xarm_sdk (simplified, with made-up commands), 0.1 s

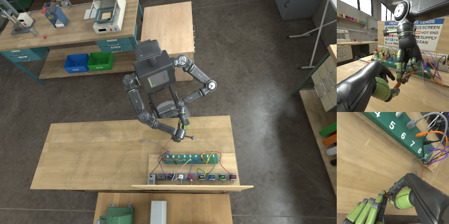R 488 -15 89, -73 24 -64, 45 -54 -71, 0, tips 16 40 124, 23 50 125, 6 53 126, -10 43 56, -22 42 51. L 474 6 78, 49 -58 -65, -87 -36 -33, 12, tips 15 -28 125, 15 -66 125, 6 -44 74, -10 -40 66, -21 -39 60. Base. Camera 993 -81 1492, -46 4 -89, 36 92 -15
right.set_servo_cartesian([487.9, -15.5, 88.5, -131.9, 16.9, 57.3])
right.set_gripper_position(0)
right.move_thumb(16.0, 40.1, 123.9)
right.move_index(23.1, 50.0, 125.0)
right.move_middle(6.1, 53.0, 125.9)
right.move_ring(-9.8, 42.8, 56.4)
right.move_little(-21.9, 42.2, 51.1)
left.set_servo_cartesian([473.7, 6.0, 77.5, -153.0, -43.0, -86.7])
left.set_gripper_position(110)
left.move_thumb(15.2, -27.5, 124.6)
left.move_index(15.2, -66.2, 125.2)
left.move_middle(6.1, -43.8, 73.9)
left.move_ring(-9.6, -40.4, 66.2)
left.move_little(-21.2, -38.9, 59.7)
base.move(0.0, 0.0, 0.0)

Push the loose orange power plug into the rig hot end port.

right.set_servo_cartesian([487.9, -15.7, 88.5, -131.9, 16.9, 57.3])
right.set_gripper_position(4)
right.move_thumb(15.9, 47.6, 121.3)
right.move_index(22.4, 47.5, 124.1)
right.move_middle(5.7, 47.3, 123.1)
right.move_ring(-9.9, 42.8, 56.2)
right.move_little(-21.5, 42.2, 51.0)
left.set_servo_cartesian([473.6, 5.7, 77.1, -153.4, -44.0, -86.2])
left.set_gripper_position(115)
left.move_thumb(15.2, -26.9, 124.9)
left.move_index(15.5, -65.9, 125.8)
left.move_middle(6.0, -43.8, 73.9)
left.move_ring(-9.6, -40.8, 66.1)
left.move_little(-21.0, -39.0, 59.8)
